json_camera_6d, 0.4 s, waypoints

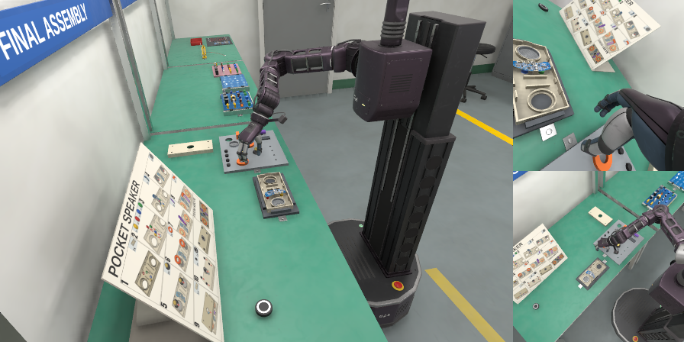R -16 -52 1084, 5 83 56, -76 39 -52, 49, tips 13 8 105, 20 70 106, 5 70 105, -8 34 55, -18 32 50. Base. Camera 624, -5 -83 -56
{"arm": {"position": [-0.016, -0.052, 1.084], "rotation": [0.650, 0.395, -0.648, -0.758, 0.393, -0.521], "gripper": 0.049, "thumb": [0.013, 0.008, 0.105], "index": [0.020, 0.070, 0.106], "middle": [0.005, 0.070, 0.105], "ring": [-0.008, 0.034, 0.055], "little": [-0.018, 0.032, 0.050]}, "base": [0.000, 0.000, 0.000]}

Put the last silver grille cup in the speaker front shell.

{"arm": {"position": [-0.081, -0.133, 1.219], "rotation": [0.650, 0.397, -0.648, -0.758, 0.395, -0.519], "gripper": 0.050, "thumb": [0.013, 0.008, 0.105], "index": [0.020, 0.070, 0.106], "middle": [0.005, 0.071, 0.105], "ring": [-0.008, 0.034, 0.055], "little": [-0.018, 0.032, 0.049]}, "base": [0.000, 0.000, 0.000]}
